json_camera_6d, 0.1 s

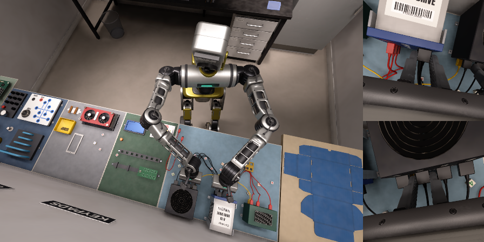R 40 351 923, -7 72 69, -97 -21 12, 23. L 193 359 840, -6 72 69, -97 -20 13, 23. Base. Camera 1935, -5 -34 -94
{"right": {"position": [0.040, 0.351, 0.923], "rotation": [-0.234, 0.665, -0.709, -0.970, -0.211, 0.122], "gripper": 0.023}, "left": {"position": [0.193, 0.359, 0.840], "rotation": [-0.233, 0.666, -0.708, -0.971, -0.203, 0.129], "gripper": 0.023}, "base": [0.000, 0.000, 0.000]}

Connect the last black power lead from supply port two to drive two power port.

{"right": {"position": [0.036, 0.366, 0.919], "rotation": [-0.235, 0.637, -0.735, -0.969, -0.209, 0.129], "gripper": 0.000}, "left": {"position": [0.189, 0.376, 0.836], "rotation": [-0.229, 0.627, -0.744, -0.971, -0.203, 0.128], "gripper": 0.000}, "base": [0.000, 0.000, 0.000]}
